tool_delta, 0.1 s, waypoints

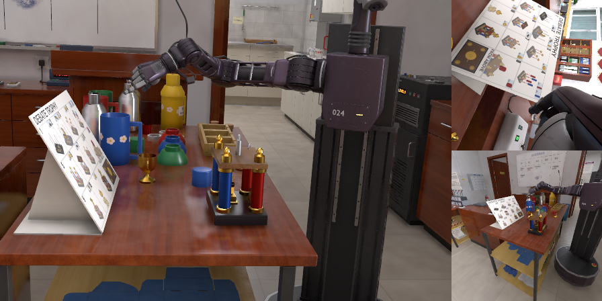R -263 227 1661, -68 65 33, -43 0 -90, 59, tips 12 -10 103, 13 87 105, 5 36 63, -8 34 55, -18 33 50. Base. Camera 1245, 1 23 97, 100 -5 0

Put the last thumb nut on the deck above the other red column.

R516500514500501499499t500500500i500502499m500500500l500500500 B500500500
